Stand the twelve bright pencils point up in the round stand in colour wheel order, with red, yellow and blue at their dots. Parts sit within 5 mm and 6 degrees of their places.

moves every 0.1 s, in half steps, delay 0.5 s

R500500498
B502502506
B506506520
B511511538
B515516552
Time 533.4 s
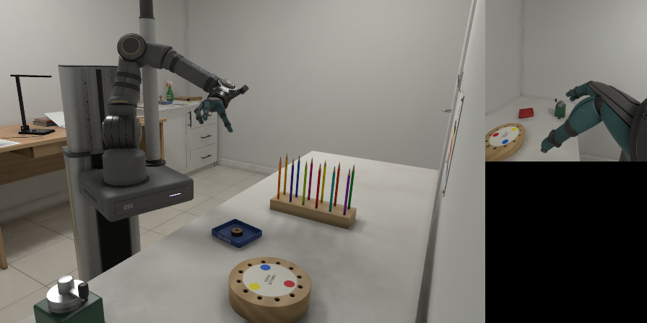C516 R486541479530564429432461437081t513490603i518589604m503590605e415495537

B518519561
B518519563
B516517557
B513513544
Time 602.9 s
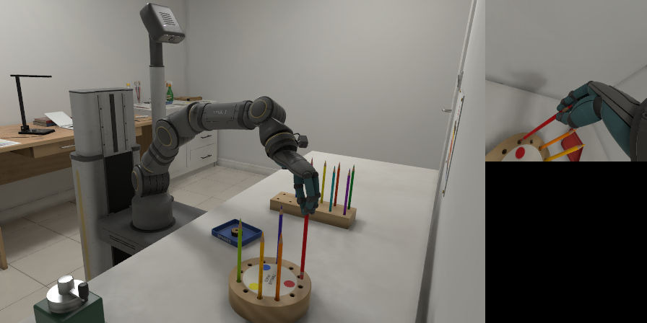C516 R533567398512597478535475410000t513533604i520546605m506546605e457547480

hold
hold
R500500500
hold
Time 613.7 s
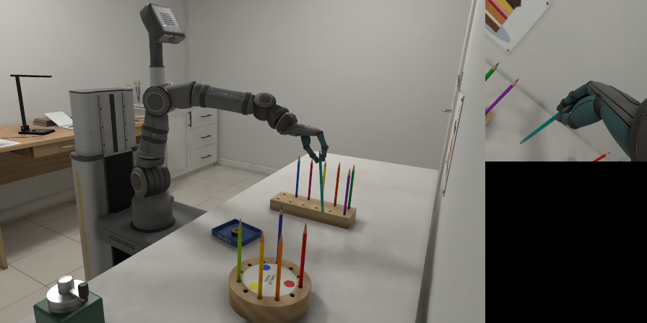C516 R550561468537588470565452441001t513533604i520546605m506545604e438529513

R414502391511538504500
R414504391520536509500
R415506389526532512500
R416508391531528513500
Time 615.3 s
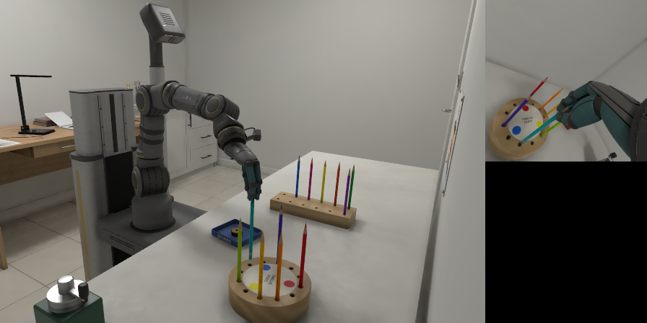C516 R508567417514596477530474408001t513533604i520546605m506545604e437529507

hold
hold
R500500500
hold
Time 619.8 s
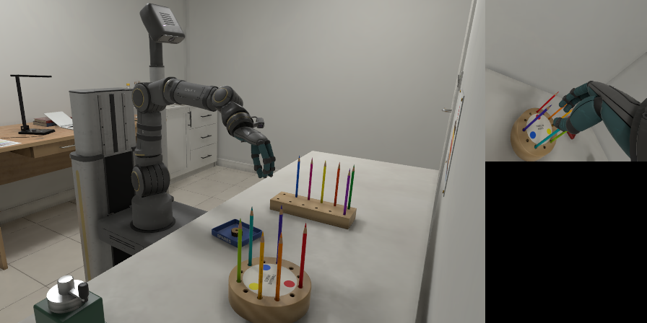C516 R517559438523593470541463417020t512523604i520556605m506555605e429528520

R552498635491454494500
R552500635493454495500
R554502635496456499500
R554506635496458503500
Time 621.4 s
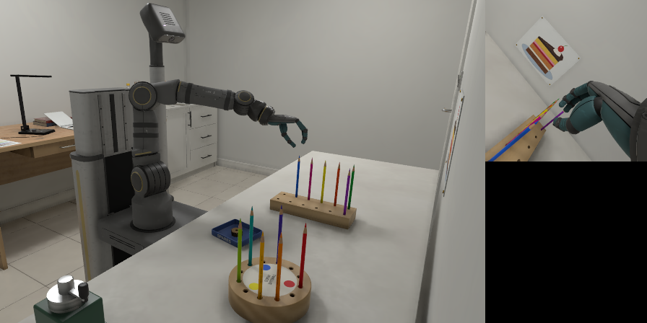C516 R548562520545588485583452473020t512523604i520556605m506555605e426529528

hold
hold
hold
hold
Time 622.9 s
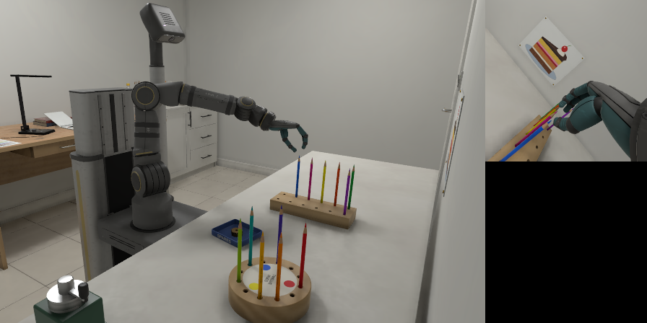C516 R549567521546588485583452473015t513525604i520553605m506553605e427529529

Rt500501500i500499500m500499500
R500506498t500502499i500498499
Rm500498499
hold
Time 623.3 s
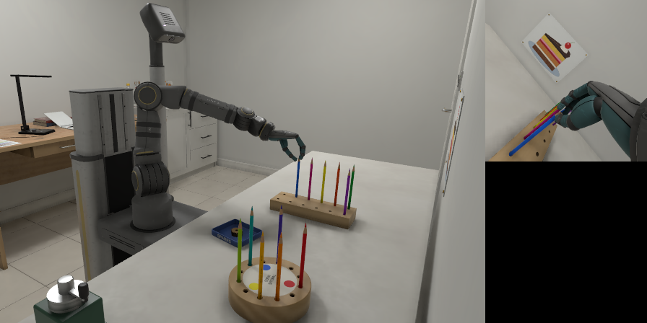C516 R549576521546588485583452473005t513530604i520547606m506547605e428530532

hold
Rt501503500i499498500
Rt501505499i499497499m499498499
hold
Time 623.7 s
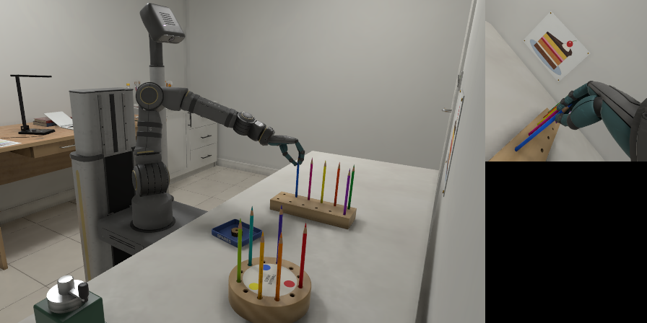C516 R549578521546588485583452473003t513531604i520546605m506546605e428531534

Rm500497499
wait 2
R503482495504500511500
R505470495508500523500m500499500
R507456495512500534500t500503499
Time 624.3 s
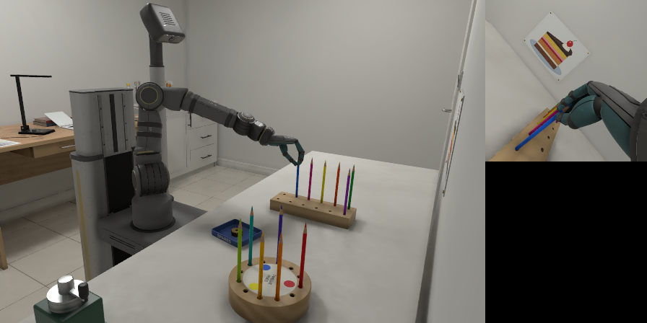C516 R549578521546588485584452473001t513532604i520546605m505545604e428531534

R506452497513498538500
R504448499510498533500
R500452500508498521500
R500464498504498511500
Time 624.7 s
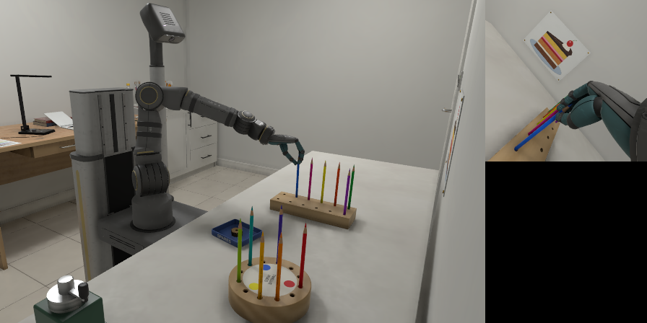C516 R549576521542590486585456472001t513532604i520546605m506545605e429529528

hold
R500490498
hold
hold
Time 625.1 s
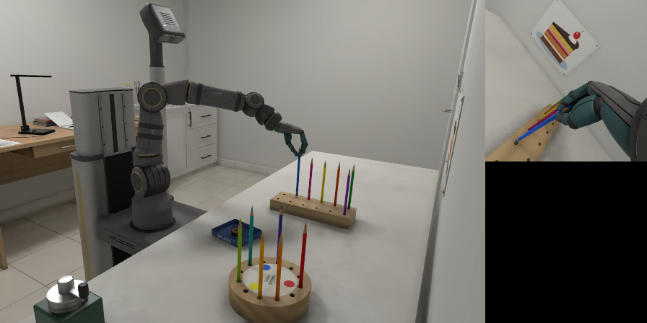C516 R549569521525596492592473470000t513532604i520546605m506545605e434529520

hold
R496498487
R491494473500502498500
R482488446497506494500
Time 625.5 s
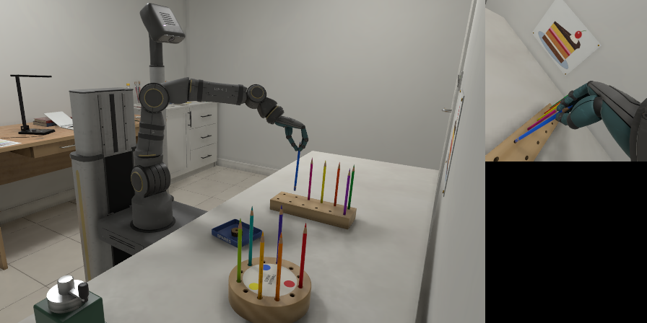C516 R549566521523597493592476471000t513532604i520546605m506545605e435529519

R472484422496512490500
R463482395491520483500
R454482378488526476500
R451482371485532474500
R450484367485536474500
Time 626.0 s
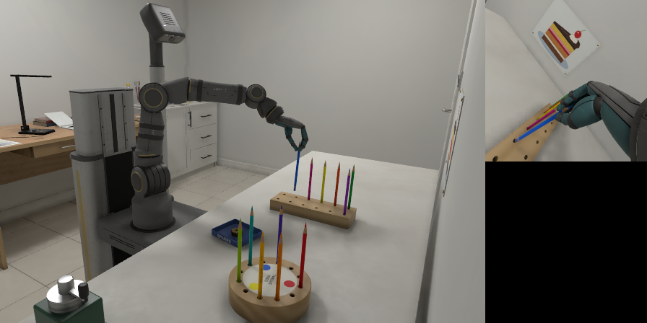C516 R548566519524597492592475470000t513532604i520546605m506545605e433528521

R452488364486540480500
R454490364490544488500
R453494362491546494500
R453494362493548497500
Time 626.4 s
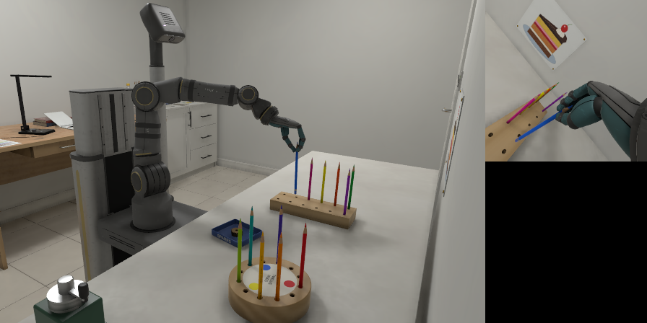C516 R543563503532594485586465462000t513532604i520546605m506545605e426529527

R453498360496548501500
R455500362498548502500
R457502359505546507500
R457504359512544510500
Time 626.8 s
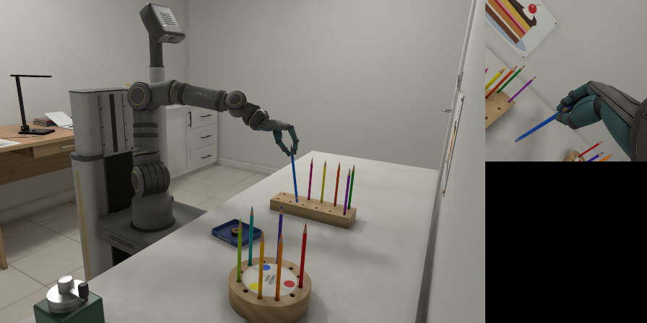C516 R535561479536588470570453446000t513532604i520546605m506545605e425530532

R457506357519540513500
R457508357522538512500
R457514361522532512500
R459518371520526509500
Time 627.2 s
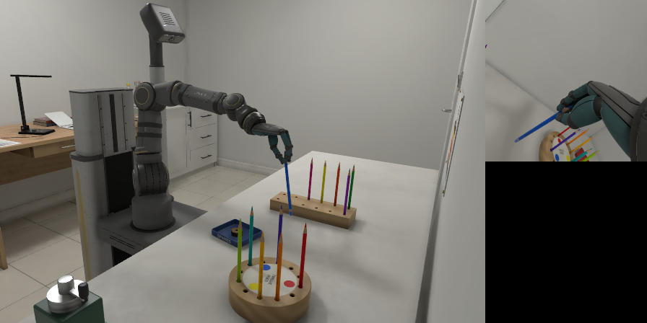C516 R528561459528588461556453432000t513532604i520546605m506545605e431530530

R465524394513516506500
R474526423
R484524454
R492522477
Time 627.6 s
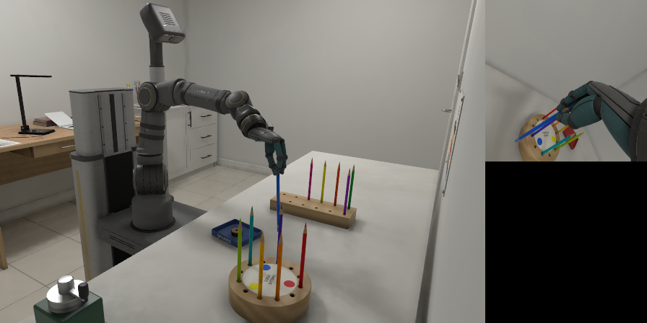C516 R521562434512594467541465416000t513532604i520546605m506545605e436529513

R497516492
R500512498498500500500
hold
hold
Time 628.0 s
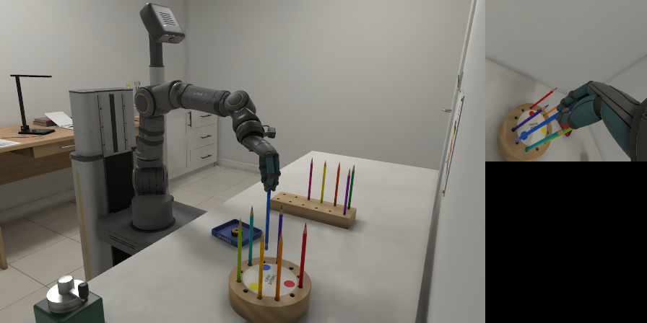C516 R516565421508596472536471411000t513532604i520546605m506545605e437530502

hold
Ri500499500m500498499
hold
hold
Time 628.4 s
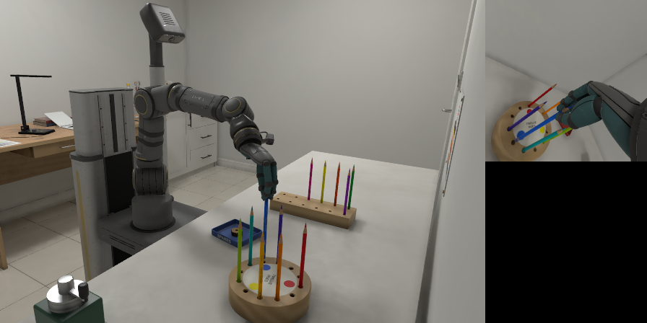C516 R515568419507596472536471411000t513532604i520546605m506545605e437530502

Rt501502500i499498500
Ri499497499
R502500500
Rt500504499
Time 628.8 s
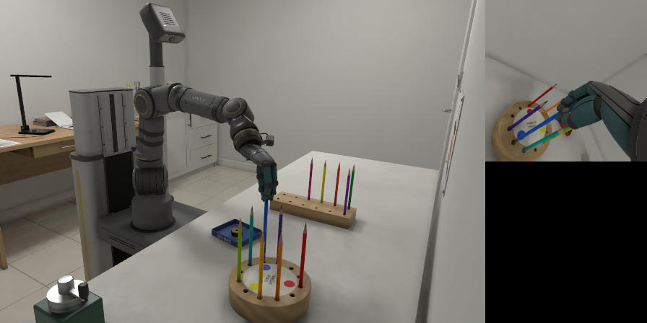C516 R516568419507595471535471411000t513532604i520546605m506545605e437530502

hold
R500500500
hold
hold
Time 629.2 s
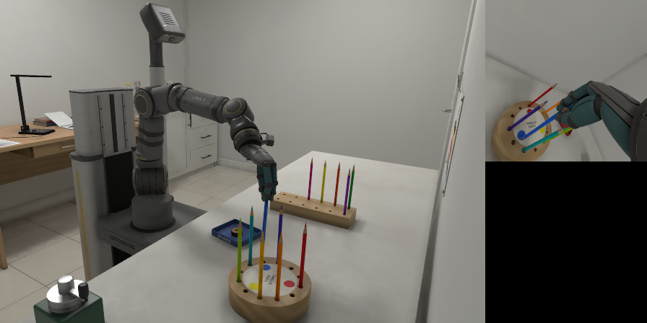C516 R516568419507595471536471411000t513532604i520546605m506544605e437530502

R494500499
R490500500
R490502500
R494504501
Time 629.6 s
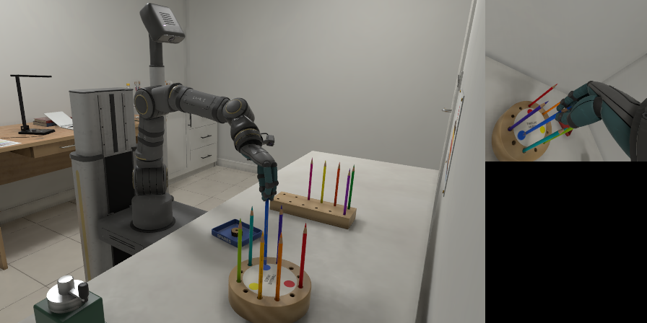C516 R516568420507595471536471411000t513532604i520546605m506544605e437530502

R498508500
R500508500
R500510500
R500510498
R500510498
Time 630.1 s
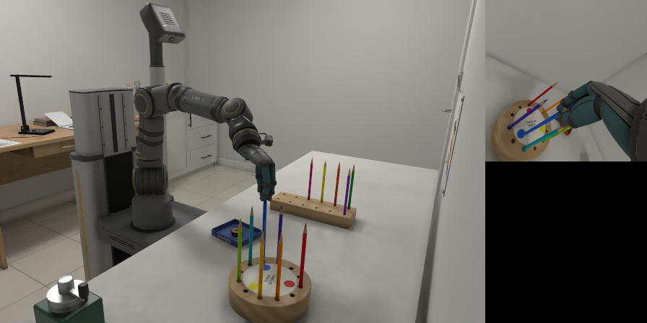C516 R515568420507595471536470411000t513532604i520546605m506544605e437530503

hold
hold
hold
hold
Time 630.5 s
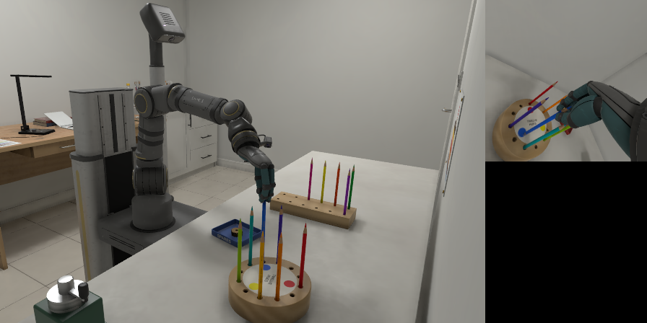C516 R514570420507595471536470411000t513532604i520546605m506544605e437530504

R500494498
R500488500
hold
R502490500
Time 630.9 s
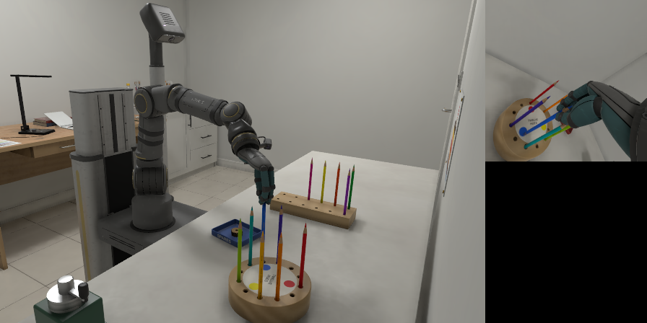C516 R514571420507595471536470411000t513533604i520546605m506544604e437530504

hold
hold
R500500498
hold
hold
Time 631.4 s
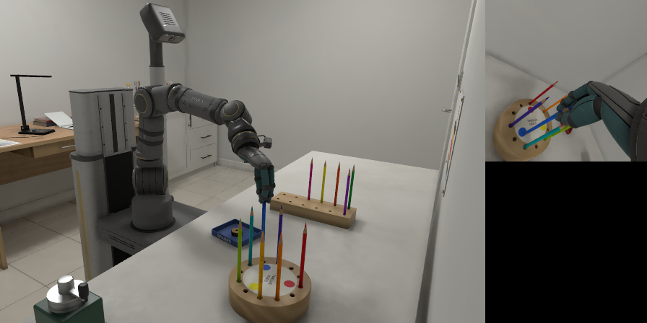C516 R514569420507595471535471411000t513533604i520546605m506544604e437530504

hold
R502498498510500500500
R503496495520500500500
R505494493528500499500
R505496493530500499500
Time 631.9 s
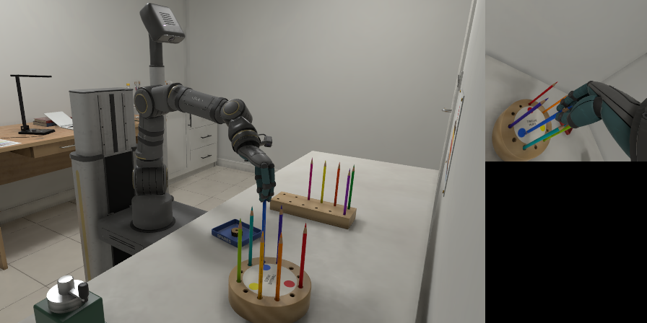C516 R514569420507595471536471411000t513533604i520546605m506544604e437530503

R505498495522500500500
hold
hold
R500500500502500500500
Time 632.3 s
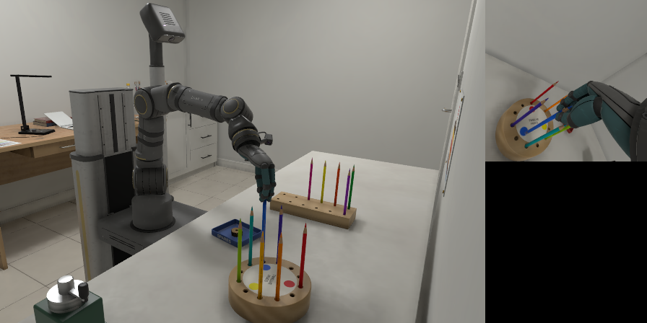C516 R515569420507597479535478409000t513533604i520546605m506544604e438531500

Rm500500501
hold
hold
R500502498
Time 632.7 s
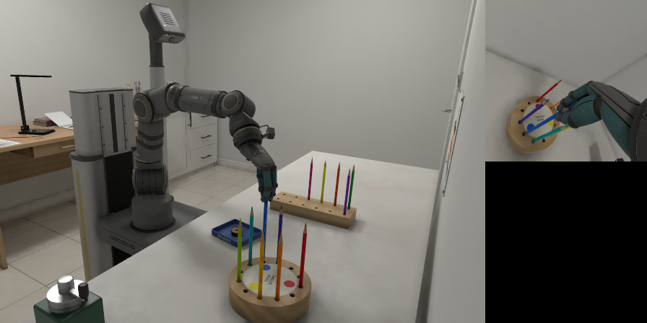C516 R515568419507599488535487407000t513533604i520546605m506544604e438532496

R502504500
R502506500
R502508500
R500512500
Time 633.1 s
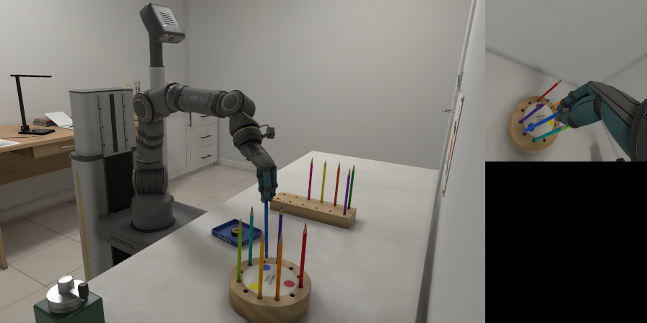C516 R515569420507599489535487407000t513533604i520546605m506544605e438532496

R500512500
R500510500
hold
hold
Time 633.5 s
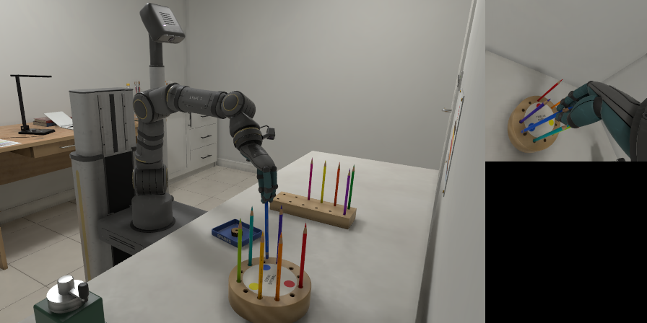C516 R515569420507599489535487407000t513533604i520546605m506544606e438532496

R500502498m500499499
hold
hold
R500494498
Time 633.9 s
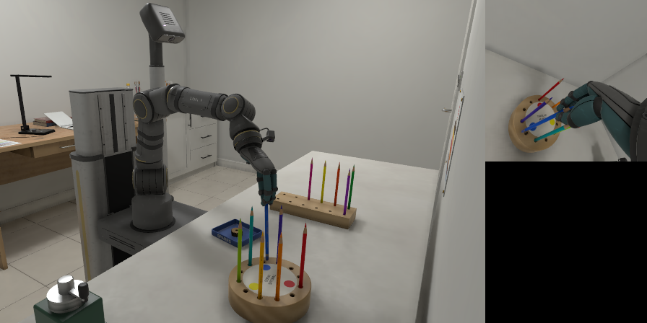C516 R515571420507599489535487407000t513533604i520546605m506544606e438532496

R500488500
hold
R500492500
hold
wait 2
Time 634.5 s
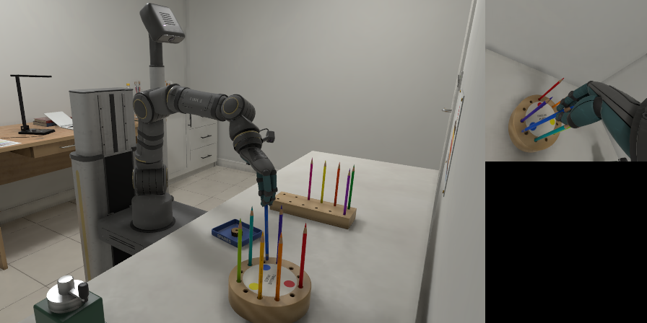C516 R515570420507599489535487407000t513533604i520546605m506544605e438532496

hold
hold
R495500497
R493500495
R493502495
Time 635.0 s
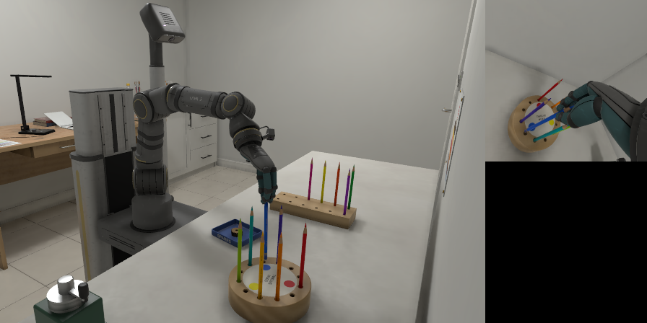C516 R515569420507599489535487407000t513533604i520546605m506544605e438532496

R495504497
R498506498
R498508498
R500510500
R500510500
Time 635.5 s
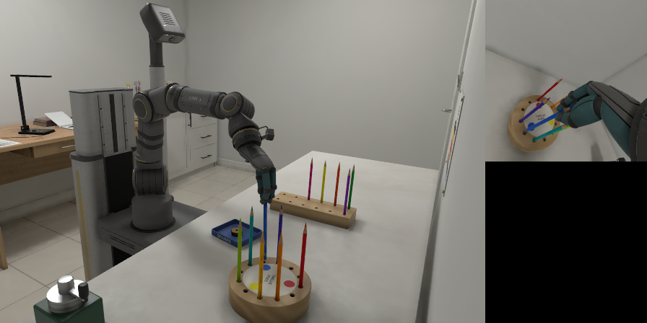C516 R515570419507599489535487407000t513533604i520546605m506544605e438532496

R500508500
hold
hold
hold
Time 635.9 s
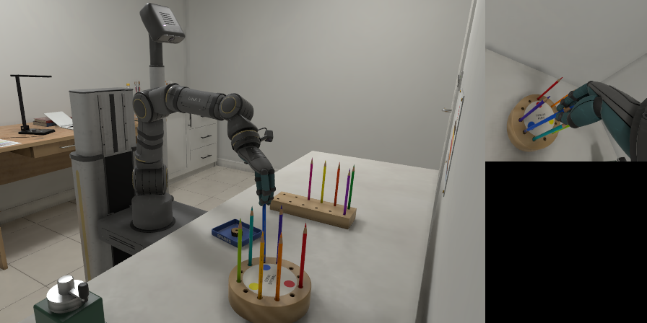C516 R514571419507599489535487407000t513533604i520546605m506544605e438532497

hold
R502514500
R506530499
R506542501
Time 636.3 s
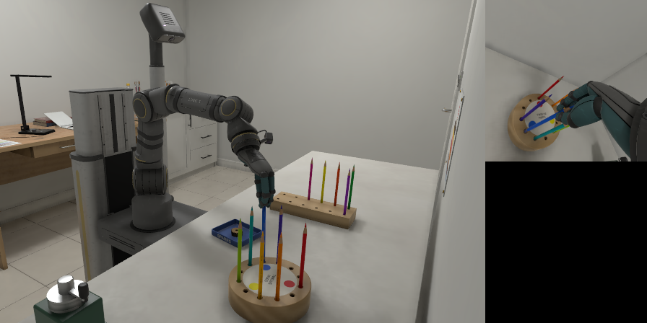C516 R514572419507599489535487407000t513533604i520546605m506544605e438532497

R506542501
R504530501
hold
hold
hold
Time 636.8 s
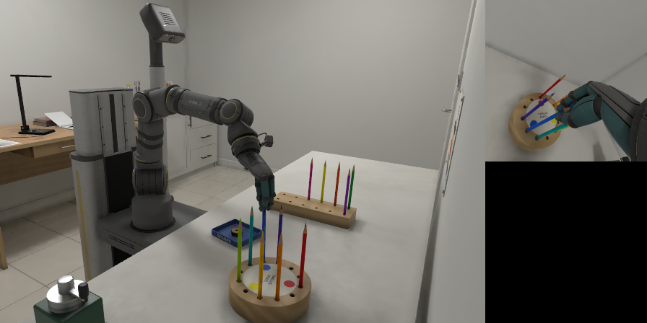C516 R515575419507599489535487407000t513533604i520546605m506544605e438532496

hold
R501500496t500503499i500498500
R501500494t500501500i500499500
R503500491t500499500i500501500m500501500
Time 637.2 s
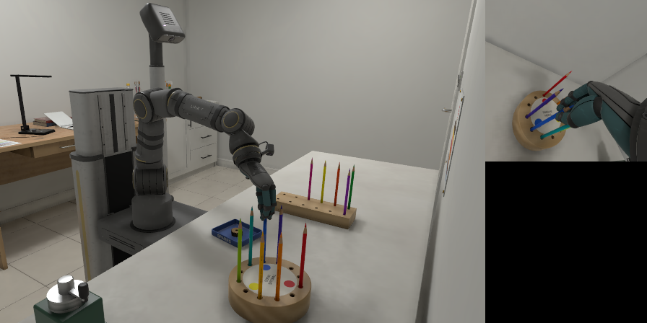C516 R515579420507599489535487407000t513533604i520546605m506544605e438532496

R503498491t500498500m500502500
R503494493t500498500i500502500m500503500
R502486498t500497500i500503500m500503500
R500470500t500495500i500506500m500507500
R499450506t500493500i500507500m500508500
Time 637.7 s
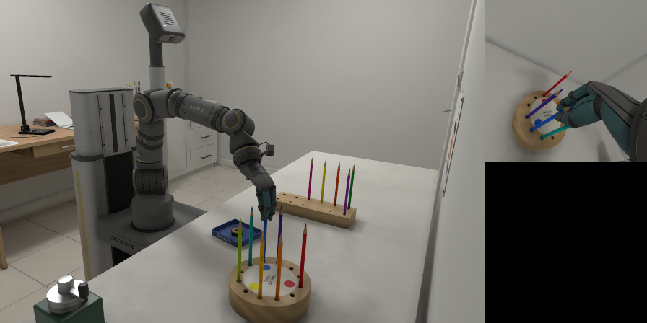C516 R516579419507599489535487407001t513532604i521546606m506545605e439532496

R506430521
R515418540496496499500
R531422570489490494500
R541434596480482489500
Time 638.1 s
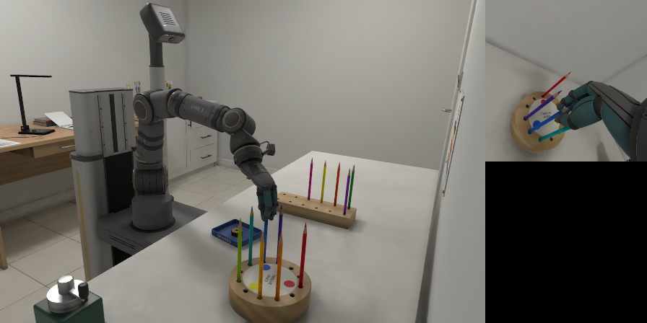C516 R516577418507599489535487407008t513529604i521550605m506549605e439532495

R546450614473478484500
R547464620470474481500
R547476620470470479500
R550482621472466479500e481502611
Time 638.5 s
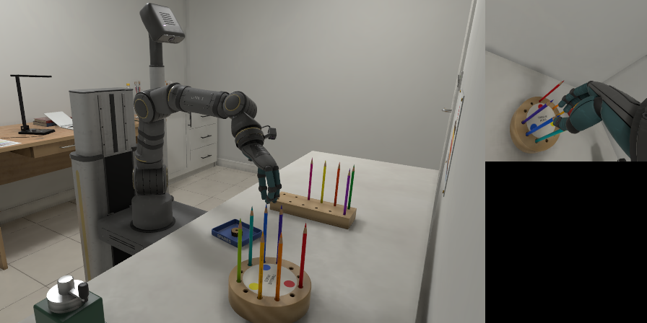C516 R519565425509599486538483409019t513523604i521555606m506555605e439531499

R552488623476464482500
R552490625481462483500
R555494626483460485500
R555496628485458486500
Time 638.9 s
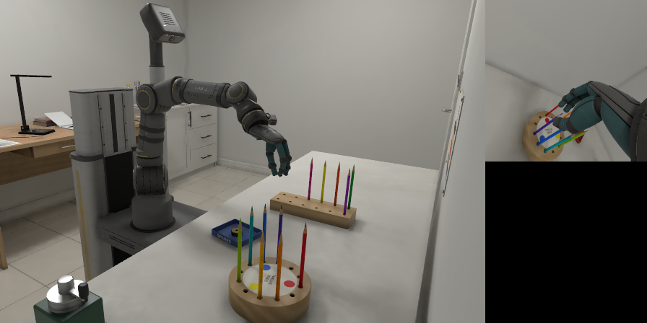C516 R525559441520594474546467418019t513523604i521555606m506555605e435528516

R555498628488456488500
R557500628490456492500
R557502626493458497500
R559506626496462503500
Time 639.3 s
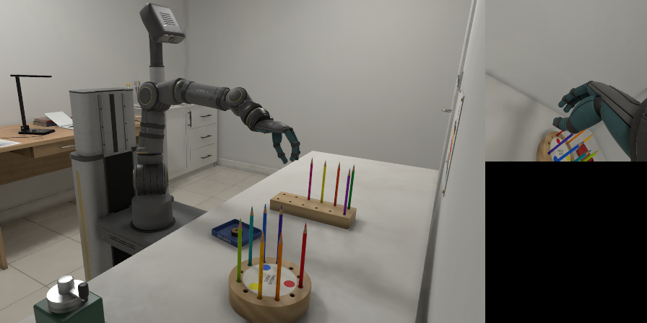C516 R534557461535588468557453433019t513523604i521555606m506555605e432530529

R559508626499464508500
R561512625500468510500
R558516622500472510500
R554522610501480508500
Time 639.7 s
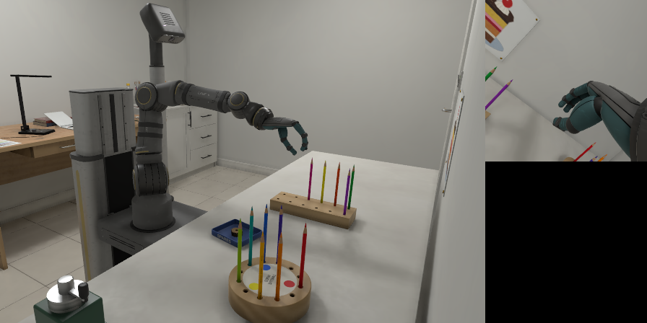C516 R543557482547584472568446451019t513523604i521555606m506555605e429531533

R542526586501488506500
R529530560
R516530534
R507526517
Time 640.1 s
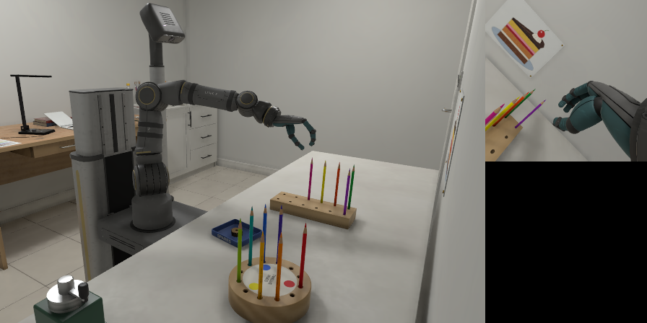C516 R553558502547586480579449465019t513523604i521555606m506555605e431530530

R503518506
R500512500
hold
hold
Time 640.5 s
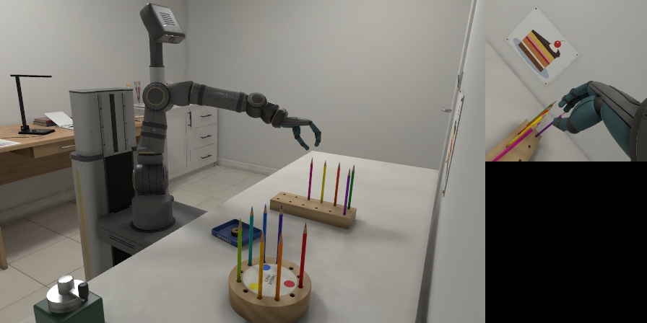C516 R558563514546587482582451469019t513523604i521555606m506555605e436530531

hold
hold
hold
hold
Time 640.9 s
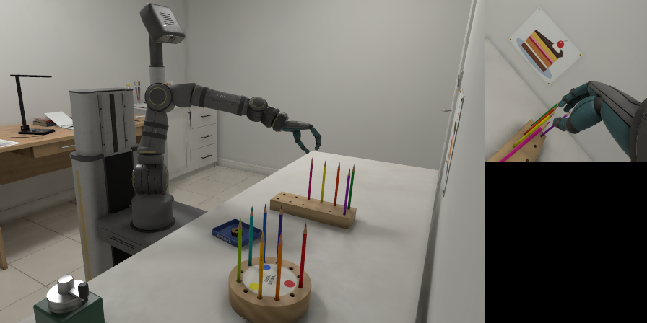C516 R558566515546587482582451469019t513523604i521555606m506555605e436531532

R499498496
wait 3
R502516498t500503500i499496500m500497500
R502532500t500505500i499494500m500495500
R502552500t500505500i500494500
R502560500t500505500i500495500m500495500
R500558498t500504500m500496500
R500548498t500502499i500498499m500499499
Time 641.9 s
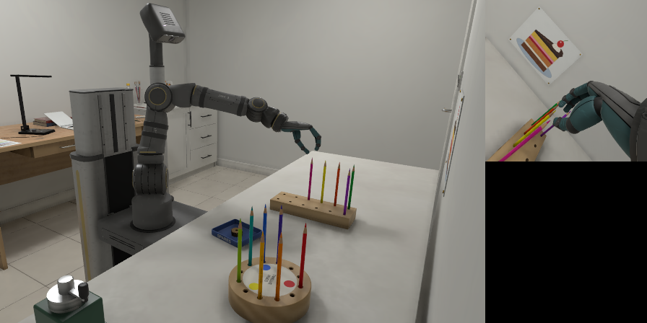C516 R558566515546587482582451469019t513523604i521555606m506555605e436531532

R499530496t500502499i500498499m500499499
R500516498t500501500
Rt500501500
hold
